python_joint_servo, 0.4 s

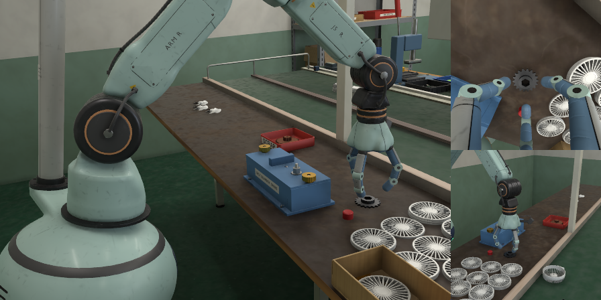R joints 23 28 97 6 44 77, 453 -205 46, 0 0 -100, -25 -97 0, 59, tips 0 -38 146, 33 19 147, -32 19 147. Torso joints 155. Camera -306 -776 466, 53 78 -33, 82 -58 -7
arm.servo_j([0.408, 0.495, 1.694, 0.110, 0.775, 1.343])
arm.gripper.move(0.059)
arm.move_thumb(0.000, -0.038, 0.146)
arm.move_index(0.033, 0.019, 0.147)
arm.move_middle(-0.032, 0.019, 0.147)
torso.move(0.155)

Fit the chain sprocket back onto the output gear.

arm.servo_j([0.401, 0.535, 1.696, 0.111, 0.734, 0.891])
arm.move_thumb(0.000, -0.037, 0.146)
arm.move_index(0.033, 0.018, 0.147)
arm.move_middle(-0.032, 0.020, 0.147)
